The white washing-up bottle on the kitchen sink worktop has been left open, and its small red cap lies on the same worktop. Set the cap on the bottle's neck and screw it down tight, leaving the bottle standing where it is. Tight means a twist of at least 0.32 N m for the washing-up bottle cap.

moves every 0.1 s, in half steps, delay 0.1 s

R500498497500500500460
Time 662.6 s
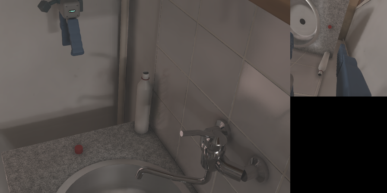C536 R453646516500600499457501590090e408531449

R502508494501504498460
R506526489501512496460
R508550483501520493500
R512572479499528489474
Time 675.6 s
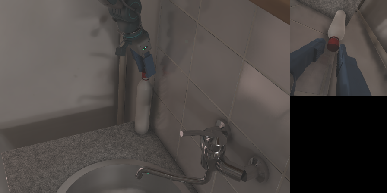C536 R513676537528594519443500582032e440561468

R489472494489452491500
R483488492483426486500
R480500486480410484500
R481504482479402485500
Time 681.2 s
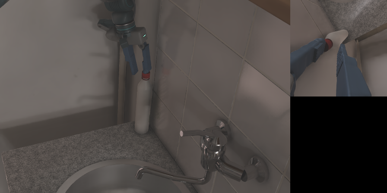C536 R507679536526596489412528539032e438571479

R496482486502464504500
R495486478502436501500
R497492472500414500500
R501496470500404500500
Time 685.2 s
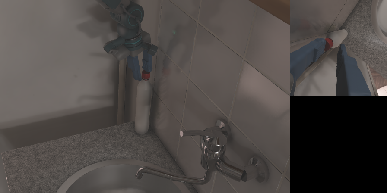C536 R509679527518597518432526432032e441557464

R493532492
R488544490499504502500
R486554489495510503500
R483560489492518507500
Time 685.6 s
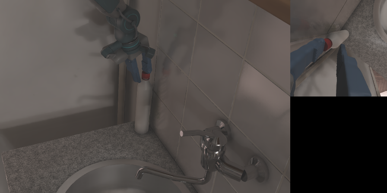C536 R508680527522595522432531434034e441558464

R480564489491524511500
R482564491489526514507
R483562489486524517500
R486562489485520519500
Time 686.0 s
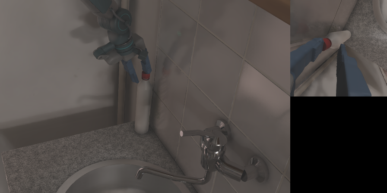C536 R507681528529593521423536447036e439557465

R486562489486516520500
R487562487486510520500
hold
hold
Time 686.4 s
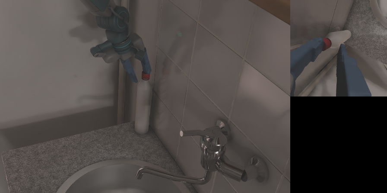C536 R507681528531593519419536454036e438557466

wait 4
R487564484484506520500
R487566484484512520500
R486568486486516520500
R486570486486518520500
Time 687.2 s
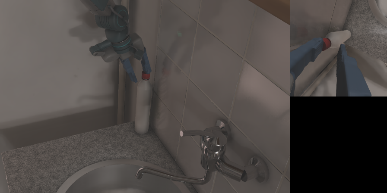C536 R506681529532593518417536457037e438558467

R486570486487520523500
R486570486487520523500
R487570484487518523500
R487570484487514523500
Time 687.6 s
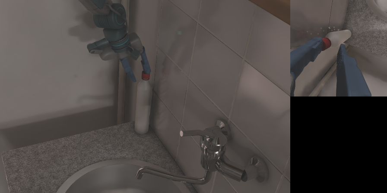C536 R506681530534593515413537467038e437558468

R488570483487510523500
hold
hold
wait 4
R488570483487510523500
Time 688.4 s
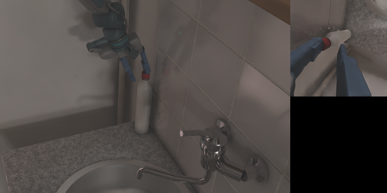C536 R506681530534593514412537470038e436559469

R487570484488516524500
hold
R488566483
R494552485
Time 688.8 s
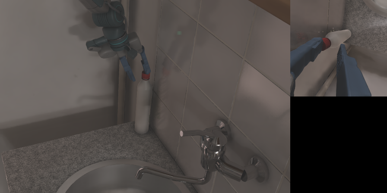C536 R505681530535593512410537475038e436559470

R499534489
R502514494
R501496498492504517500
R500474497
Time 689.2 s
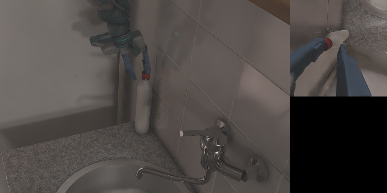C536 R506680531528596508408529475033e437560470

R495450496
R484426487
R469422478
R449430461
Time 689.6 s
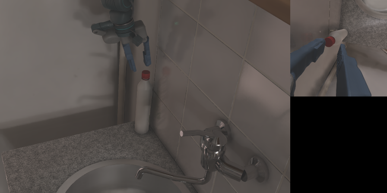C536 R505670530525597507407526475032e435556467

R431442449500500500540
R417458438500500500540
R412472437499500502540
R420482443499500502540
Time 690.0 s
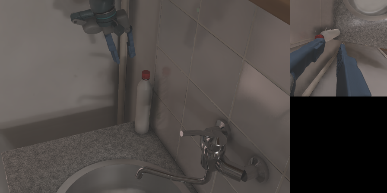C536 R490659519526596507407527475038e424541458

R432486450499500502540
R449490461499500502517
R463492473
R480496484
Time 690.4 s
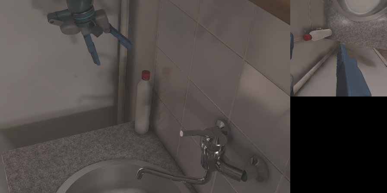C536 R477656511526596507407526475090e415533450

hold
hold
hold
hold
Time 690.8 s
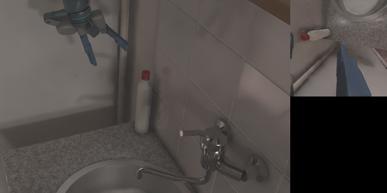C536 R475656510525597507407526475090e413532449

hold
hold
hold
hold
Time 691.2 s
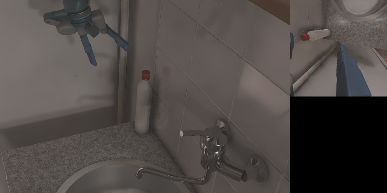C536 R475656510525597507407526475090e413532449

hold
hold
hold
hold
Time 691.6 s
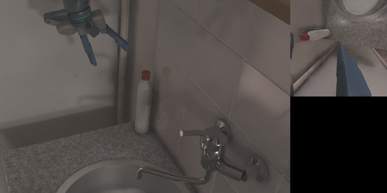C536 R475656510525597507407526475090e413532449

done
